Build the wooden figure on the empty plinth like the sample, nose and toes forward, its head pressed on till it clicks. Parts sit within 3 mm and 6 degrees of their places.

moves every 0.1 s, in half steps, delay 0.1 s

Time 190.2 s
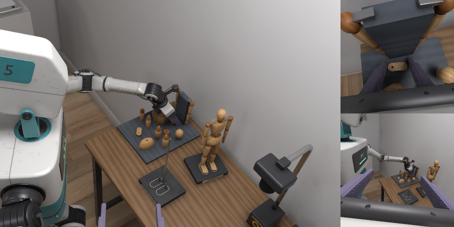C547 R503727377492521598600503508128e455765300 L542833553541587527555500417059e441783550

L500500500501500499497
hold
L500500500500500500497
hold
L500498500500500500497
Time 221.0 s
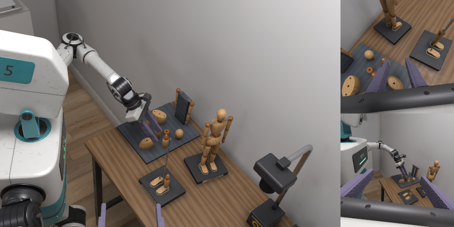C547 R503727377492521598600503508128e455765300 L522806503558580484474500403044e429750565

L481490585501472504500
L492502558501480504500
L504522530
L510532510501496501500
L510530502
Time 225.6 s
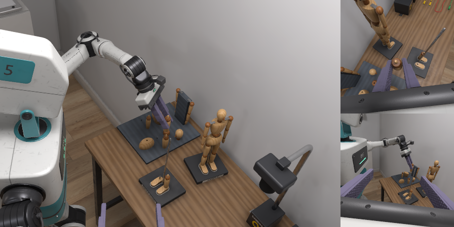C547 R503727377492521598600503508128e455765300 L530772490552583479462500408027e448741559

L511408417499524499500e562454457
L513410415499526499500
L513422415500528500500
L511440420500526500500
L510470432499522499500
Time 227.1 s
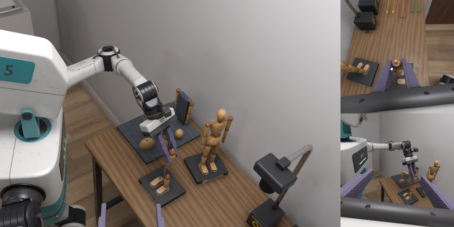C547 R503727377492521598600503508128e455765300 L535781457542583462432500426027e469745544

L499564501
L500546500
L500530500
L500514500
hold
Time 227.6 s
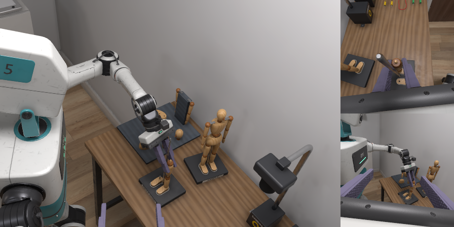C547 R503727377492521598600503508128e455765300 L535797457542583462432500426027e467751546

L500500500
hold
L500500500500500500494
L501504501
L501506501
L500508500
L500506500
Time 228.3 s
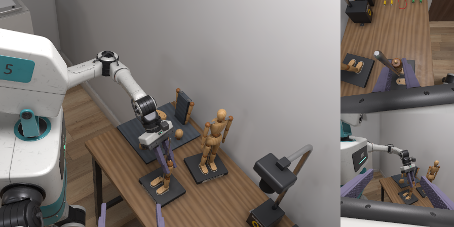C547 R503727377492521598600503508128e455765300 L535798457542583462432500426026e466752546

L500506500
L500506500
L500508500
L500510500
L500512500
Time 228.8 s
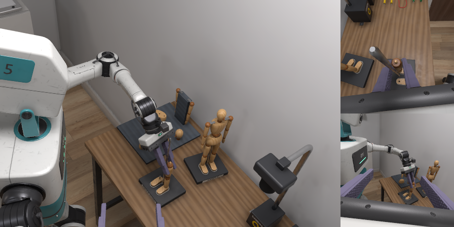C547 R503727377492521598600503508128e455765300 L535800457542583462432500426026e466753546

L500510500
L500506500
hold
hold
L500502500500500500514
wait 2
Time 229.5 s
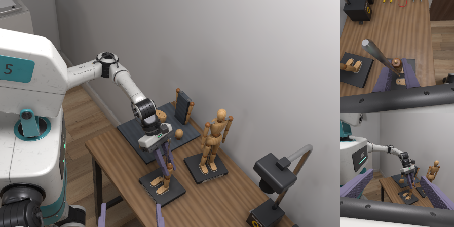C547 R503727377492521598600503508128e455765300 L535802457542582462432500426026e466754546

hold
L500500500
hold
L496490504
L490476510
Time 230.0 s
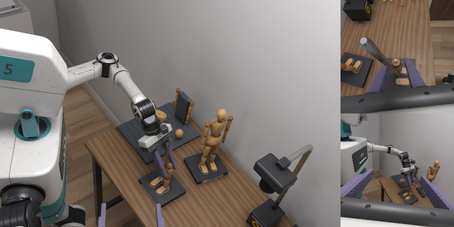C547 R503727377492521598600503508128e455765300 L535802458542583462432500426040e466754546

L483466522500498500500
L474464536501494501500
L471474556500484500497
L470494581500472500500
L468510600499464501500
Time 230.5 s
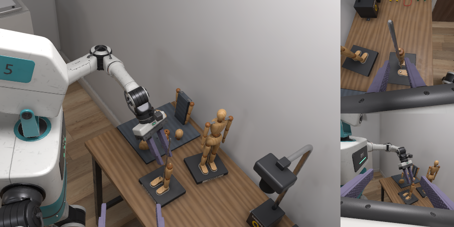C547 R503727377492521598600503508128e455765300 L529795468545582466439500421040e459750552

L467514610499460501500
L464516615501458501500
L464518618501456501500
L464518618501456501500
L464518615501456501500
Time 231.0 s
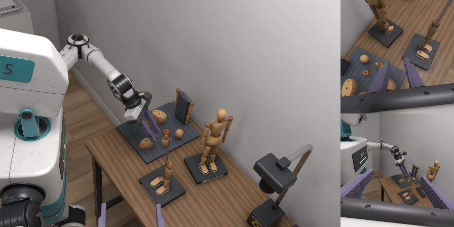C547 R503727377492521598600503508128e455765300 L519799499554583485474500403037e435749564

L464516615500456500500
L462516617500456500500
L464516610501460501500
L468516594501466501500
L479520570501474501500
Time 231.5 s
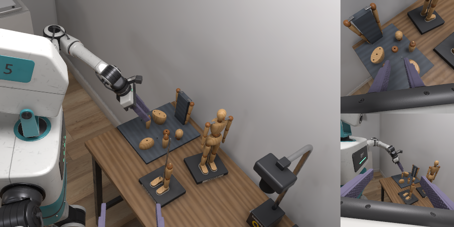C547 R503727377492521598600503508128e455765300 L510803529556583507513500401037e412743567

L494532542500484500500
L504536521500492500500
L508532509
L507520502
hold
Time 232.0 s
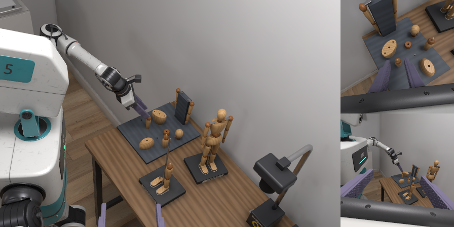C547 R503727377492521598600503508128e455765300 L509811538554583513524500403037e408743567

L500500500
hold
L500500500
L504510501500500500497
L510528502
L514546503
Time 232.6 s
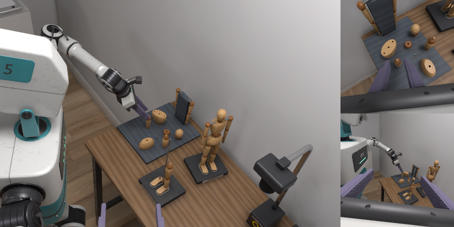C547 R503727377492521598600503508128e455765300 L510813538555583513524500403037e409743567

L517556506
L517552506500500500497
L513540502
L507524502500500500497
L503510500
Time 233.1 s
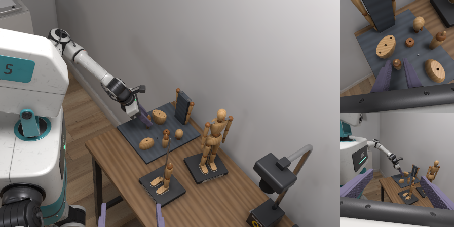C547 R503727377492521598600503508128e455765300 L513825539554583513524500403028e414748567

hold
hold
L500500500500500500497
hold
L500500500500500500497
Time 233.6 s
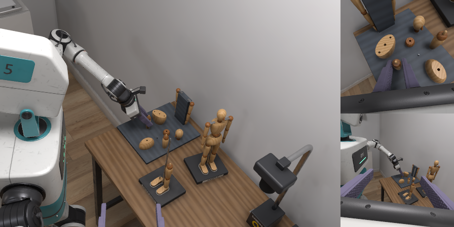C547 R503727377492521598600503508128e455765300 L514826539554583513524500403025e415748567

hold
L500500500500500500497
hold
L500490500
L500472500
L500462500
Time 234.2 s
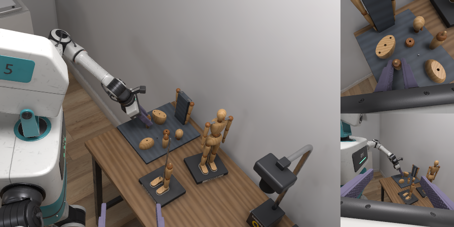C547 R503727377492521598600503508128e455765300 L514825539554583513524500403021e415748567

L500464500
L500476500
L501488501
hold
hold
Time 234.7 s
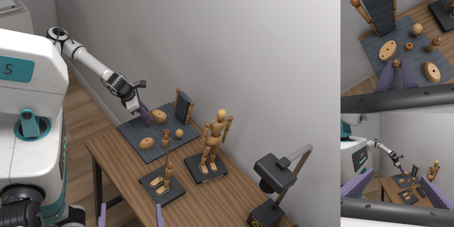C547 R503727377492521598600503508128e455765300 L514818539554583513523500403021e413746567

hold
L500486494500502500500
L502470484500506500500
L509468461500514500500
L517476437500524500500
L522484407500536500500
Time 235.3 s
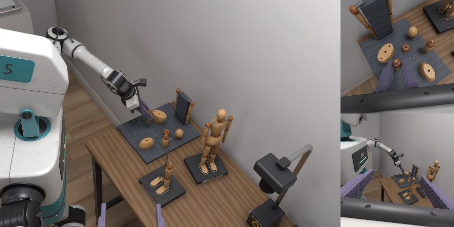C547 R503727377492521598600503508128e455765300 L514814537555583511520500402021e414746567

L525488387501544499500
L526490380501546499500e562522493
L526488380499546499500e570520486
L526488380499546499500e574518482
L524490380500546500500
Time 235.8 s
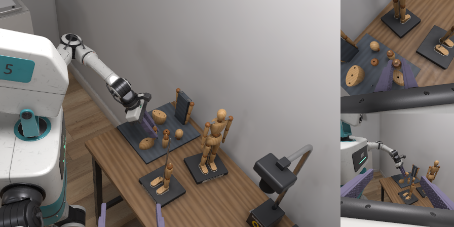C547 R503727377492521598600503508128e455765300 L521809506555583489480500402021e429752565

L522490379500546500500
L523488383497546500500
L520492397497540500500
L514496414499532499500
L510514441499522499500
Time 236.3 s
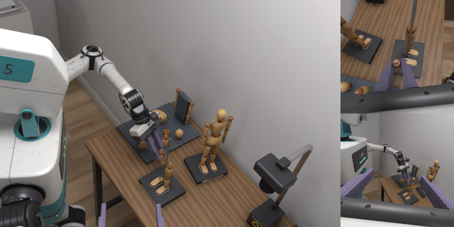C547 R503727377492521597600503508128e455765300 L527807477547583468444500417021e451757556

L506528469500514500500e520512483
L502532487e506508494
L501526496e500504500
L500516500e496508501
Le497506500
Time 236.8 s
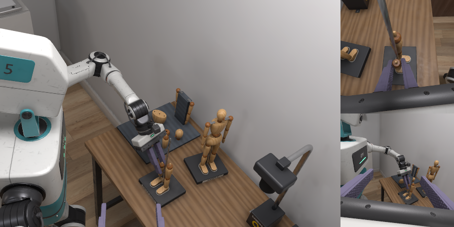C547 R503727377492521598600503508128e455765300 L529813465541583462432500426021e456759552

hold
hold
L500500500500500500494
L499504501
L499506501
L500508500
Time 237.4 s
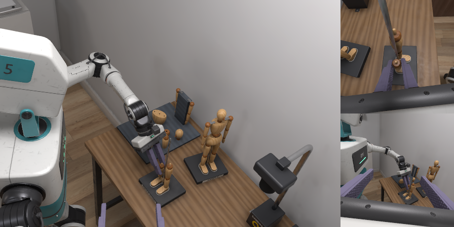C547 R503727377492521598600503508128e455765300 L529814466542582462432500426021e456760552

L500506500
L500506500
L501506501
L501508501
L500510500
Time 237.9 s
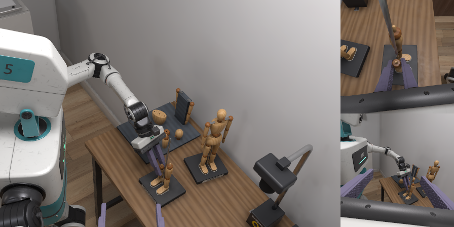C547 R503727377492521598600503508128e455765300 L529816466542582462432500426021e456761552

L499510499
L500510500
L500510500
L500510500
L500510500
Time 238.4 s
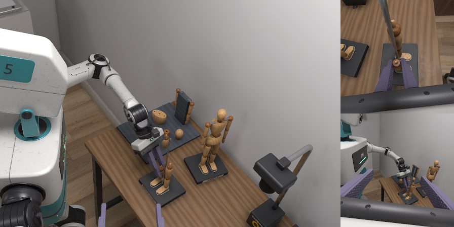C547 R503727377492521598600503508128e455765300 L528819466541583462432500426021e455762552

L500508500
L500504500
L500502500
hold
hold
L500500500500500500514
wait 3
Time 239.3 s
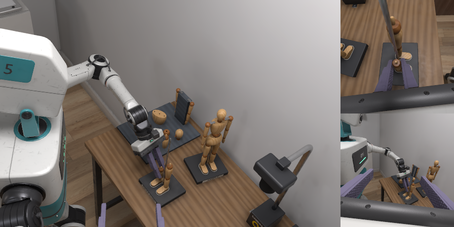C547 R503727377492521598600503508128e455765300 L529820466542582462432500426021e455763552

hold
hold
L497494503
L490480510
L484466518
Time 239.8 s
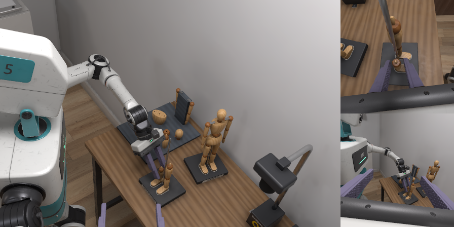C547 R503727377492521598600503508128e455765300 L528820466542582462432500426035e455763552

L480458525500496500500
L485462542500486500509
L496472565500472500500
L503480589500460500500e450478529
L506482608500448500500e446474530
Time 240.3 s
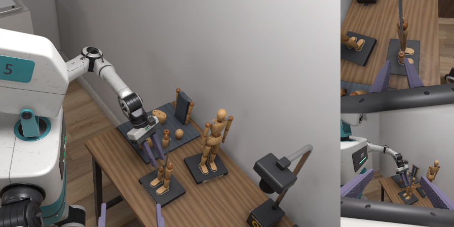C547 R503727377492521598600503508128e455765300 L525810476546582467441500419035e447758558

L508480618500444500500
L506480616500444500500
L505484601500450500500
L503490578500462500500
L506504552501476499500
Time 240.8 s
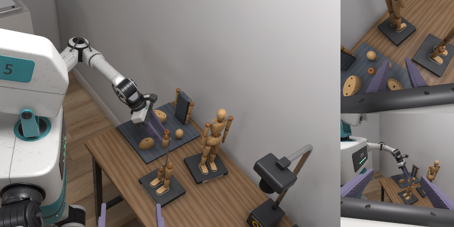C547 R503727377492521598600503508128e455765300 L526805505556582491486499401044e434752564

L511522526501488499500
L513532507
L508530500
L504520499
hold
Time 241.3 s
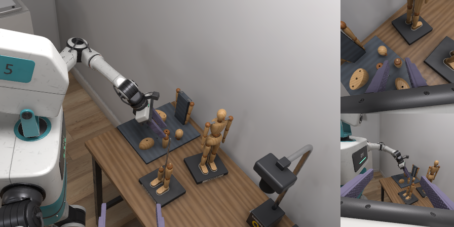C547 R503727377492521598600503508128e455765300 L529810513558582498497500400044e433754564

hold
hold
hold
L507518499500500500497
L514538500
L517552500
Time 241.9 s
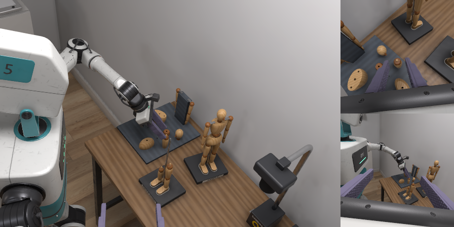C547 R503727377492521598600503508128e455765300 L529813513558582498497500400044e434755563

L517556500500500500497e519514490
L514548500e514514492
L511532500500500500497e509512495
L504518499
hold
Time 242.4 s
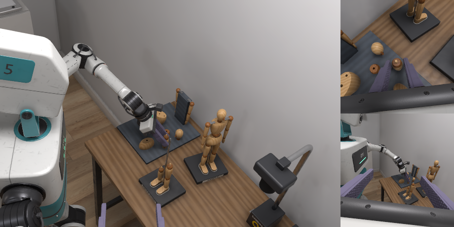C547 R503727377492521598600503508128e455765300 L533825512557582498497500400035e438759561

hold
L500498500500500500497
hold
L500500500500500500497
hold
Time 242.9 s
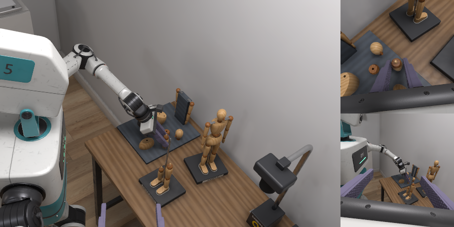C547 R503727377492521598600503508128e455765300 L534826512557582498497500400032e438759561

L500500500500500500497
hold
L500500500500500500497
hold
L500496500
L500482500
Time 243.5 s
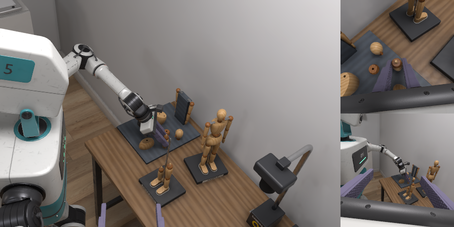C547 R503727377492521598600503508128e455765300 L534826512557582498497500400027e438759561

L500466500
L500462500
L499468501
L500482500
hold
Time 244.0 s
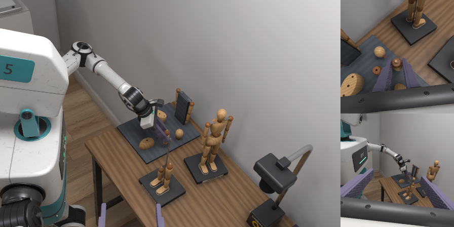C547 R503727377492521598600503508128e455765300 L533818513557582498497500400027e437757562

hold
hold
L500480494
L497458483500504500500
L494442453500516500500
L487436423500526500500
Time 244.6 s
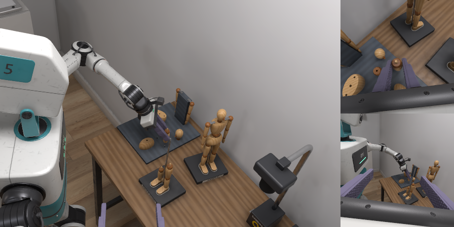C547 R503727377492521598600503508128e455765300 L533814511557582498496500400027e438756562

L485432404500532500500
L484430391500536500500e548482484
L484434385500538500500
L487442388500538500500
L493460401499534501500
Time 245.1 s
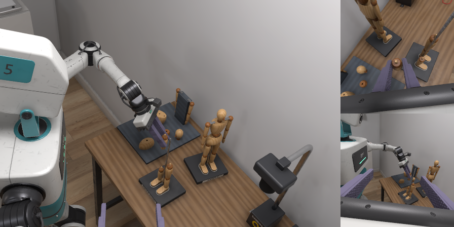C547 R503727377492521598600503508128e455765300 L529795485554582481467500406027e449752558

L500482419497528500500
L504510446499518499500
L503530472500510500500
L502536487
L500530497
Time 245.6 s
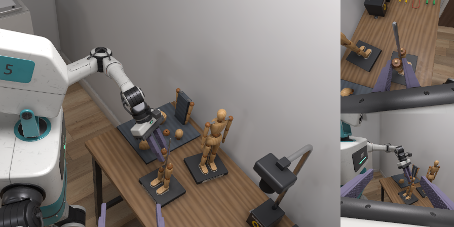C547 R503727377492521598600503508128e455765300 L529793466548582469447500415027e460753551

L500518500
hold
hold
hold
L500502503500500500494
L500506503
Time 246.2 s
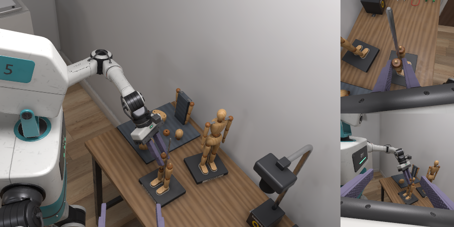C547 R503727377492521598600503508128e455765300 L529797466548582469447500415027e460755551

L499508501
L500506500
L500506500
L500506500
L500506500
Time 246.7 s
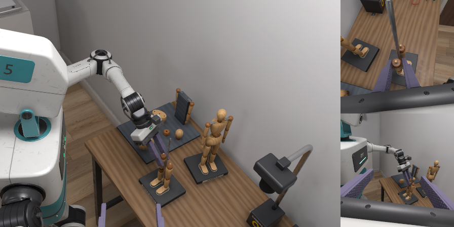C547 R503727377492521598600503508128e455765300 L529799466548582469447500415026e459756551

L500508500
L500510500499500499500
L500512500
hold
L499504499
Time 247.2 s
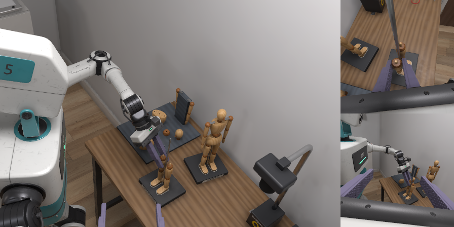C547 R503727377492521598600503508128e455765300 L529802466549581469447499415026e458757551

hold
hold
hold
L500500500500500500514
hold
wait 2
